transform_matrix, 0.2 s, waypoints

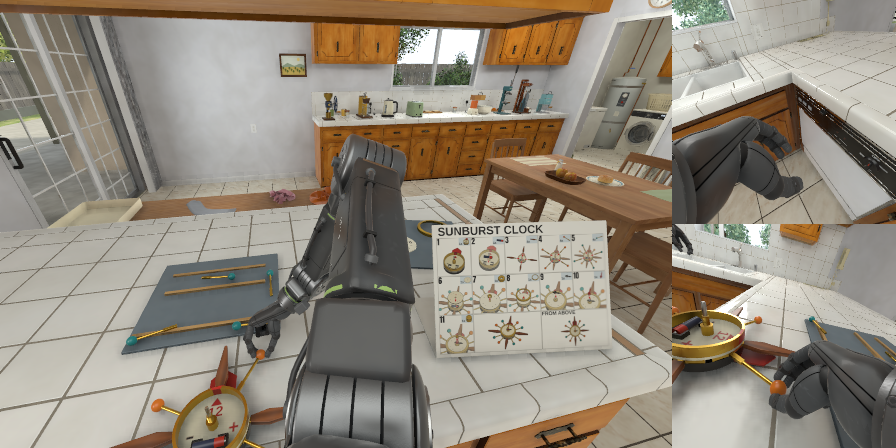R 304 -461 32, 1 46 -89, 99 10 6, 15, tips 12 26 104, 21 53 105, 5 53 105, -8 34 49, -17 32 45. L 601 181 115, 6 -48 -88, -95 -30 10, 32, tips 13 -17 105, 20 -61 105, 5 -62 105, -8 -34 55, -18 -33 50. Base. Head -80 29. Camera 70 -91 575, 16 -86 -48, -98 -18 0
right matrix: -0.118 0.993 0.008 0.304 0.880 0.101 0.464 -0.461 0.460 0.062 -0.886 0.032; gripper: 0.015; thumb: 0.012 0.026 0.104; index: 0.021 0.053 0.105; middle: 0.005 0.053 0.105; ring: -0.008 0.034 0.049; little: -0.017 0.032 0.045
left matrix: 0.309 -0.950 0.055 0.601 -0.825 -0.296 -0.481 0.181 0.473 0.103 -0.875 0.115; gripper: 0.032; thumb: 0.013 -0.017 0.105; index: 0.020 -0.061 0.105; middle: 0.005 -0.062 0.105; ring: -0.008 -0.034 0.055; little: -0.018 -0.033 0.050
base: 0.000 0.000 0.000
head: -1.388 0.500

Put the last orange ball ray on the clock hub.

right matrix: -0.118 0.993 0.008 0.304 0.880 0.101 0.465 -0.458 0.461 0.062 -0.885 0.032; gripper: 0.000; thumb: 0.014 0.040 0.100; index: 0.019 0.047 0.103; middle: 0.005 0.047 0.102
left matrix: 0.308 -0.950 0.056 0.602 -0.826 -0.296 -0.480 0.181 0.472 0.101 -0.875 0.115; thumb: 0.012 -0.016 0.105
